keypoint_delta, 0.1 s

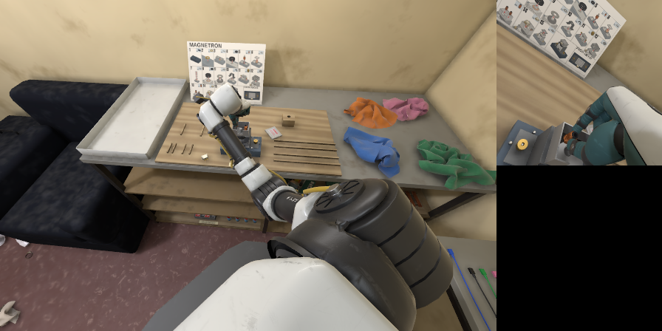R -48 506 601, 3 99 10, 21 -10 97, 2, tips 15 34 125, 16 57 126, 7 45 62, -10 42 56, -22 42 51. Base. Head -41 53. Camera 677, 0 80 60, 100 0 0

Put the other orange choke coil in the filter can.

R500501501500500504498501495t502512496i502488496m500500500r500499501l500500500 B500500500 E500500
